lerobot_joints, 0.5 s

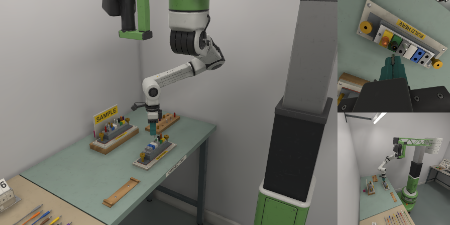R joints 88 69 -126 121 -128 73 8, 563 -89 913, 0 0 -100, -61 79 0, 6. Torso joints 607. Base. Camera -170 939 1614, 48 -77 -43, -85 -53 -1
{"j1.pos": 87.7, "j2.pos": 68.9, "j3.pos": -126.1, "j4.pos": 121.2, "j5.pos": -128.3, "j6.pos": 73.3, "j7.pos": 8.5, "grip.pos": 6, "t1.pos": 606.6, "forward.pos": 0.0, "left.pos": 0.0, "turn_left.pos": 0.0}

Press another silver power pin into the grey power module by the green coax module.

{"j1.pos": 87.5, "j2.pos": 67.4, "j3.pos": -127.2, "j4.pos": 122.6, "j5.pos": -130.2, "j6.pos": 74.6, "j7.pos": 12.0, "grip.pos": 0, "t1.pos": 606.6, "forward.pos": 0.1, "left.pos": 0.0, "turn_left.pos": 0.0}
